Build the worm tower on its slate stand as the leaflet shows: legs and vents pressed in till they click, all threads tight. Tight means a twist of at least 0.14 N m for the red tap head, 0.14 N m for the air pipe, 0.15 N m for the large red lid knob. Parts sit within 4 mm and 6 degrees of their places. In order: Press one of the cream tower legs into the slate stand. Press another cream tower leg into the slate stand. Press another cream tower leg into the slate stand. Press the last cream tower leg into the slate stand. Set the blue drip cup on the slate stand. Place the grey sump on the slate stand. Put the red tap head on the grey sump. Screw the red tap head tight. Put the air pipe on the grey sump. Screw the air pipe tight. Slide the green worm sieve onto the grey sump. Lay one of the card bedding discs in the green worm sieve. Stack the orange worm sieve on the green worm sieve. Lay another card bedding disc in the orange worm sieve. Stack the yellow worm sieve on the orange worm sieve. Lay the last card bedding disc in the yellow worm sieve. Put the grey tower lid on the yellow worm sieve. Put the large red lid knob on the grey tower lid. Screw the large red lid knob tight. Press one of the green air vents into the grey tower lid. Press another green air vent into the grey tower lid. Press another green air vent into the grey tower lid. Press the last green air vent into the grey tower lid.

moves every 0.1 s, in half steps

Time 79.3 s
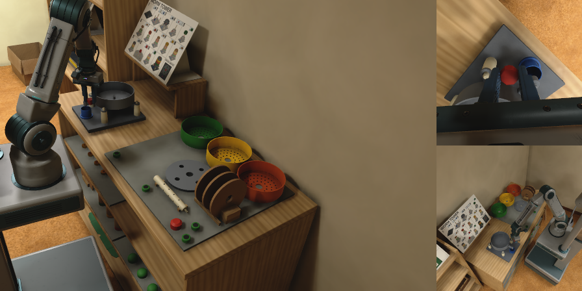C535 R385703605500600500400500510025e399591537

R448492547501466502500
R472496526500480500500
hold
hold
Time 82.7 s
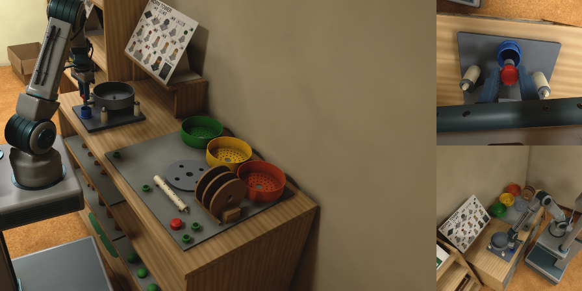C535 R377707615500600501435499576025e393595547

R502500499500618500500
R501500497499618498500
R501500497497618499500e460494503
R502500499498620501500
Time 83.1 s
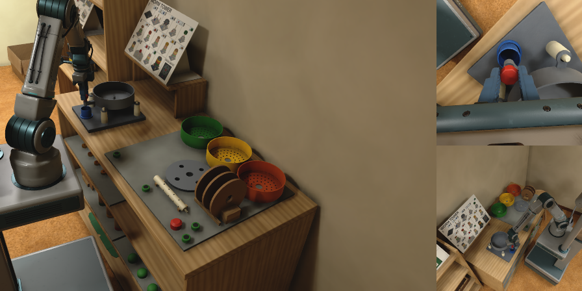C535 R377707615501600500513499599025e386593546

R502500499500620500500
R502500499500618500500
R501500497498618501500
R499500498498618501500
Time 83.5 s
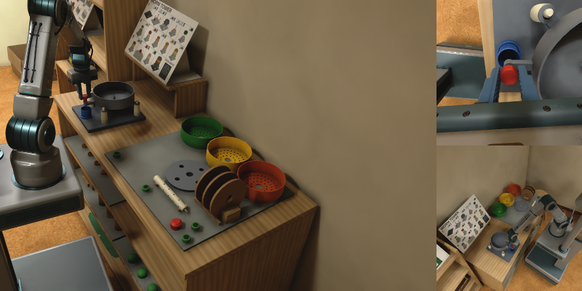C535 R378707615501600500576499565025e379593547

R499500498500618500500
R499502498500618500500
R501500497500620500500e466502502
R501500497501620502500
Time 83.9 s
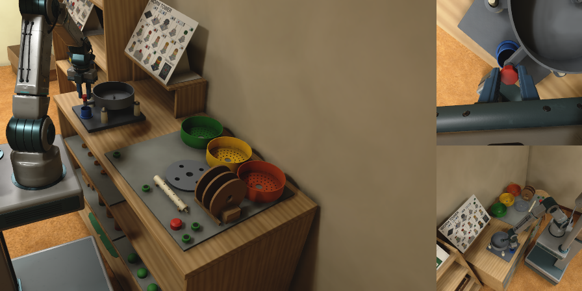C535 R378707615501600500597499478025e373593547

R499500498501618502500
R499502498500618500500
R499502498500618500500
R499502498501618502500e466506502
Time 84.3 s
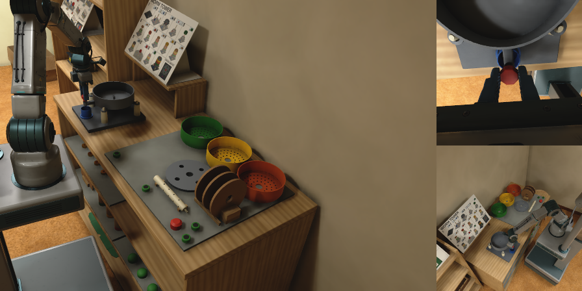C535 R378707615501600499549499413025e366593547

R500500500501618502500
R500502500501618502500
R500502500502620499500
R500502500502620499500
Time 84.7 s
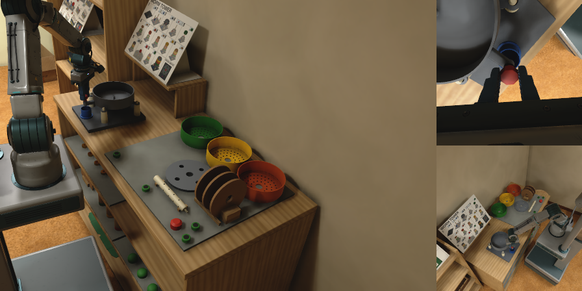C535 R378707615500600499468500405025e359595548

R500502500502618499500
R500500500500618500500e460512503
R500502500500618500500
R500502500500618500500
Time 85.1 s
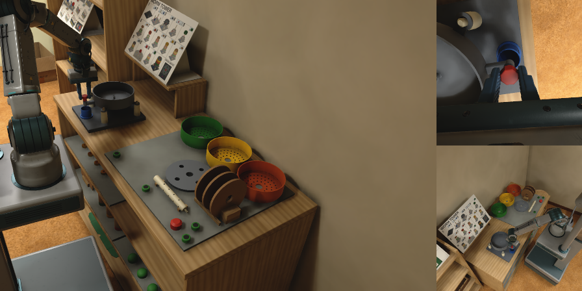C535 R377707615500600500409499459025e352597548

R502502499502618499500
R502502499499614498500
R502502499499590498500e454522505
R500502500500562500511e452526506
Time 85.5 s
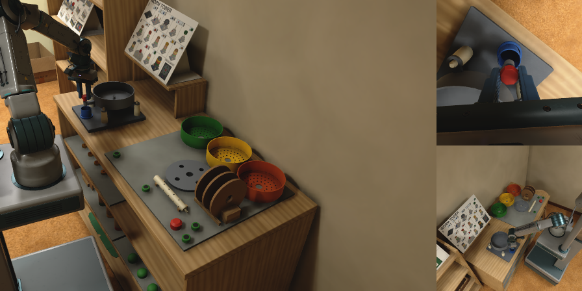C535 R378707615500600500404500528025e344600549

R500502500500532500500
hold
hold
R502498499500492500500
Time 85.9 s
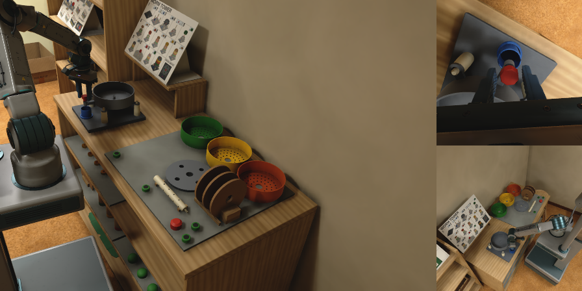C535 R378707615500600500407500537036e340603550

R500500500500464500500
R500500500502430499500
R500500500502402499500
R502498499500388500500
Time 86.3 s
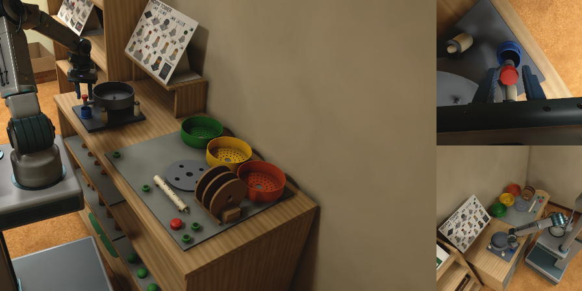C535 R378707615500600501401500486036e345600549

R500498500500382500500e536484497
R500498500500382500500
R499500498500382500500
R502500499500382500500
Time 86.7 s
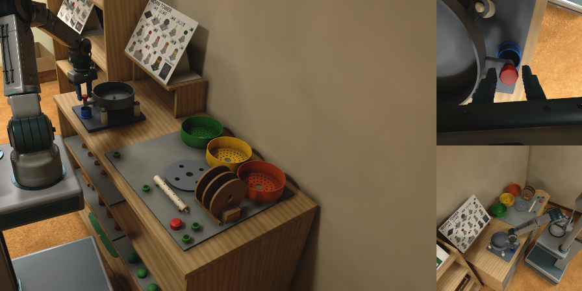C535 R378707615500600500444500417036e352597548

R500500500500382500500
R500498500500382500500
R500498500500382500500
R502500499500382500500
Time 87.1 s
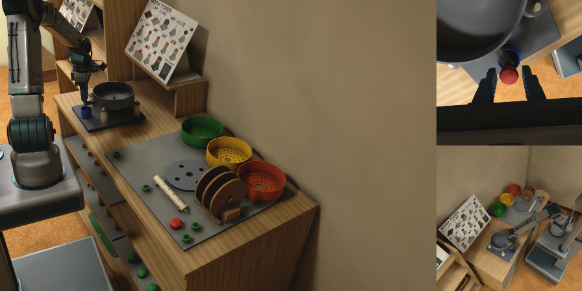C535 R378707615500600500523500403036e360595548

R500500500500382500500
R500500500500382500500
R500500500500382500500e528496499
R500500500500380500500
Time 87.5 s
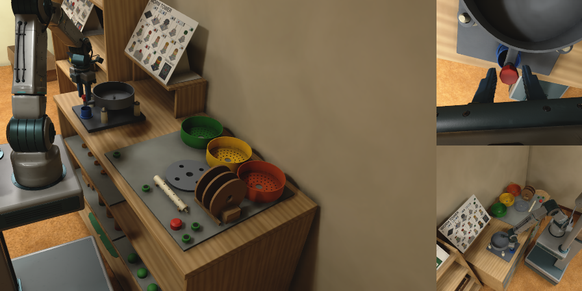C535 R378707615500600500587499452036e367593547

R499500498500380500500
R502498499500382500500
R502498499500382500500
R500500500500382500500
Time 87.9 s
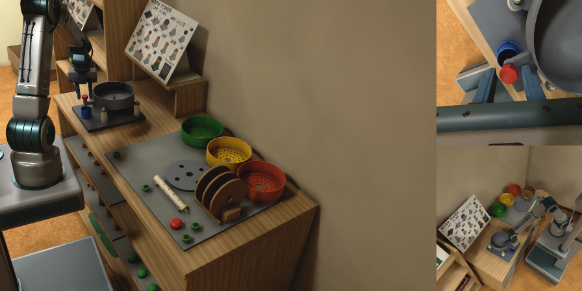C535 R378707615500600500595500533036e374593547

R500500500500382500500e526500499
R500500500500382500500
R500500500500382500500
R502500499500382500500
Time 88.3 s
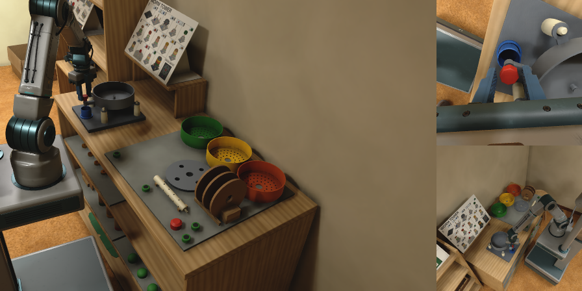C535 R378707615500600500540500592036e380593547

R502500499500382500500
R499500498500382500500
R500500500500382500500
R500500500502382499500e528504499
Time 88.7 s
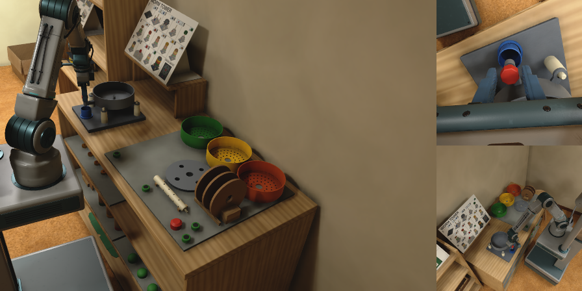C535 R378707615500600500459500591036e387594547

R500500500502382499500
R497500499500382500500
R500500500500382500500
R503500501500386500500
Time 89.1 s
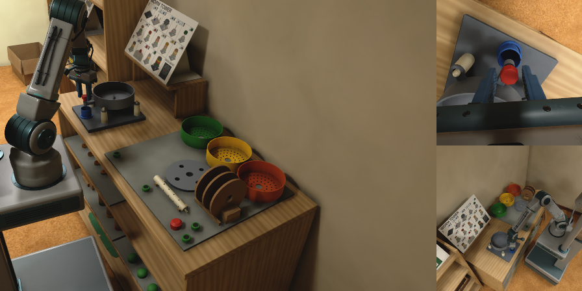C535 R378707615500600500405500531036e394595547

R500498500500410500500
R500500500500438500500
R500500500500468500500
hold
